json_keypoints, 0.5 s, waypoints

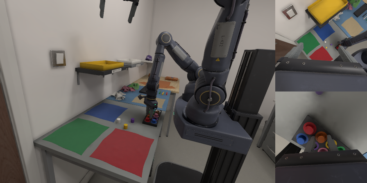R 344 -50 39, 0 1 -100, 70 -71 -1, 37. L 477 245 605, 40 -41 -82, -70 -71 0, 110. Base. Camera 200 780 480, 27 -91 -31, -95 -31 8
{"right": {"points": [344.3, -51.1, 159.3, 324.4, -29.7, 39.5, 364.2, -70.2, 39.1]}, "left": {"points": [428.2, 293.6, 703.7, 430.9, 198.8, 605.6, 522.5, 291.1, 605.2]}, "base": [0.0, 0.0, 0.000]}

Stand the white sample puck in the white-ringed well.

{"right": {"points": [387.8, -18.1, 195.9, 365.6, 3.9, 76.0, 408.8, -40.1, 75.8]}, "left": {"points": [427.8, 293.3, 704.0, 430.6, 198.6, 605.7, 522.2, 290.8, 605.4]}}
